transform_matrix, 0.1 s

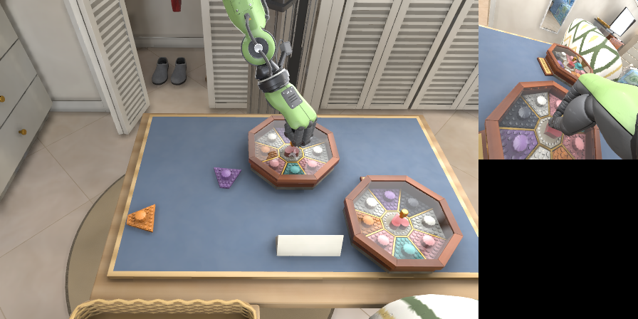R 167 -454 67, 5 2 -100, 97 -23 4, 0, tips 20 42 124, 16 56 125, 7 44 74, -10 40 65. Base. Camera 351 -965 604, -36 55 -75, 83 56 1
matrix: 0.225 0.973 0.045 0.167 0.974 -0.226 0.023 -0.454 0.033 0.039 -0.999 0.067; gripper: 0.000; thumb: 0.020 0.042 0.124; index: 0.016 0.056 0.125; middle: 0.007 0.044 0.074; ring: -0.010 0.040 0.065
base: 0.000 0.000 0.000

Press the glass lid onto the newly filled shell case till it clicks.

matrix: 0.227 0.973 0.041 0.169 0.973 -0.228 0.019 -0.454 0.028 0.036 -0.999 0.063; gripper: 0.021; thumb: 0.013 0.019 0.124; index: 0.014 0.072 0.125; middle: 0.007 0.044 0.075; ring: -0.010 0.040 0.066
